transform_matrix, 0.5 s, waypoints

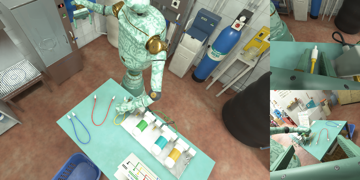R 331 -286 436, 33 89 -31, 86 -41 -29, 110. L 215 339 15, -81 -4 -59, -4 100 -1, 28. Base. Camera 636 741 1186, -36 -38 -85, -82 56 9
right matrix: 0.389 0.862 0.326 0.331 0.168 -0.414 0.894 -0.286 0.906 -0.293 -0.306 0.436; gripper: 0.110
left matrix: -0.586 -0.045 -0.809 0.215 -0.021 0.999 -0.041 0.339 0.810 -0.007 -0.586 0.015; gripper: 0.028
base: 0.000 0.000 0.000

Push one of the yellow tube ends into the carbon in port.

right matrix: 0.389 0.862 0.326 0.331 0.168 -0.414 0.894 -0.286 0.906 -0.293 -0.306 0.435
left matrix: -0.586 -0.045 -0.809 0.215 -0.021 0.999 -0.040 0.340 0.810 -0.007 -0.586 0.013; gripper: 0.000
base: 0.000 0.000 -0.001
